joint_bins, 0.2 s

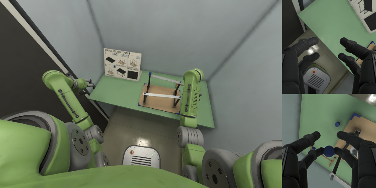R joints 4 -11 65 66 32 -142 -64, 517 -318 236, 12 -38 -92, -25 88 -40, 32, tips 19 -24 147, 18 23 146, -18 16 144, -18 -17 145. L joints 40 -20 67 87 69 -137 153, 465 427 301, 50 5 -87, 59 -75 30, 42, tips 19 29 147, 18 -29 147, -18 -28 147, -18 29 147. Torso joints 795. Base. Camera 104 9 830, 56 7 -83, 12 -99 0

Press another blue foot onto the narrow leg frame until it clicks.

123 132 126 127 128 123 106 65 128 128 128 128 128 128 128 128 128 128 128 128 128 128 128 128 128 128 128 85 128 128 128 128 128 128 128 128 128 128 128 128 128 128 128 128
